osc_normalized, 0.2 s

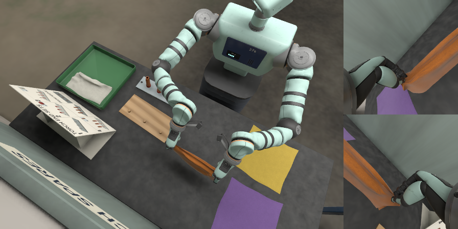R 623 -91 175, 1 0 -100, 100 -5 1, 0, tips 13 23 105, 17 35 103, 3 36 104. L 637 123 174, 1 0 -100, -100 5 -1, 0, tips 9 -39 102, 18 -44 105, 3 -51 104. Base. Camera 848 11 1028, -38 -19 -91, -48 88 2

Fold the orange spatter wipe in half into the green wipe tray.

[-0.102, -0.037, 0.081, 0.005, 0.004, 0.014, 1.00, 0.000, 0.000, 0.000, 0.000, 0.000, 0.000, 0.000, 0.000, 0.000, -0.106, -0.037, 0.081, -0.003, 0.003, 0.013, 1.00, 0.000, 0.000, 0.000, 0.000, 0.000, 0.000, 0.000, 0.000, 0.000, 0.000, 0.000, 0.000]
